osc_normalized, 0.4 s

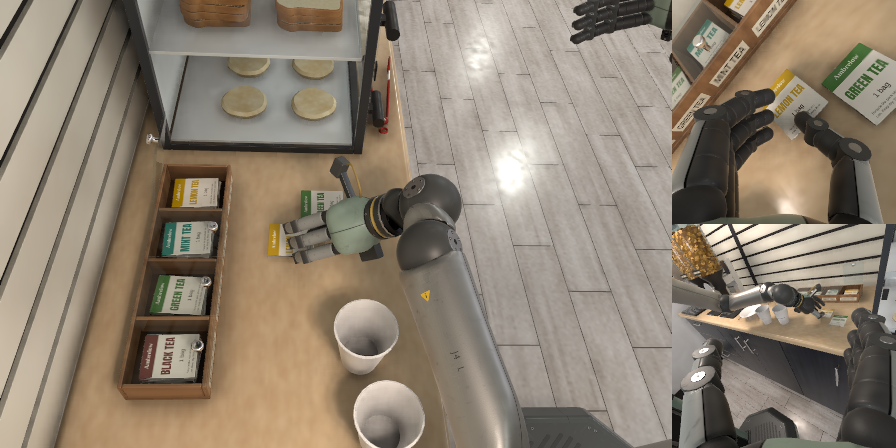R 465 -161 1207, 15 97 -17, 96 -19 -23, 126, tips 0 -75 145, 23 74 147, 0 74 147, -23 74 147. L 662 267 946, 66 26 -71, -5 -92 -39, 20, tips 0 20 144, 23 -18 146, 0 -18 146, -23 -18 146. Camera 322 618 1630, 38 -47 -80, -72 -69 6

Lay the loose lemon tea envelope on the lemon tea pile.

[0.001, -0.001, -0.004, 0.000, 0.000, 0.000, -1.00, 0.000, 0.000, 0.000, 0.000, 0.000, 0.000, 0.000, 0.000, 0.000, 0.000, 0.000, 0.000, 0.192, 0.027, -0.082, -0.045, 0.119, -0.136, 0.68, 0.000, 0.000, 0.000, 0.000, 0.000, 0.000, 0.000, 0.000, 0.000, 0.000, 0.000, 0.000]
